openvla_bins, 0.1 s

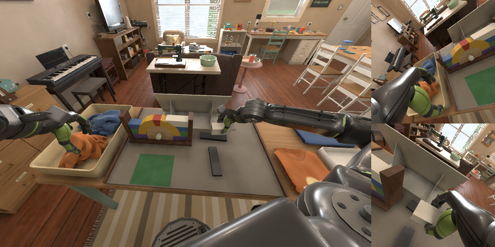R 178 18 615, -17 69 70, 0 -71 70, 40, tips 15 19 124, 23 73 125, 6 73 125, -10 41 57, -22 42 52. L -327 52 391, -1 70 71, 15 70 -69, 62, tips 14 -8 124, 24 -85 125, 6 -85 125, -10 -40 66, -21 -39 60. Base. Head -20 45. Camera 1390, 0 -71 -71

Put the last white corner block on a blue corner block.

110 127 117 128 129 129 67 128 128 128 128 128 128 128 128 128 128 128 128 128 128 128 128 128 128 128 128 128 165 128 128 128 128 128 128 128 128 128 128 128 128 128 128 128 128 128 128 128 128
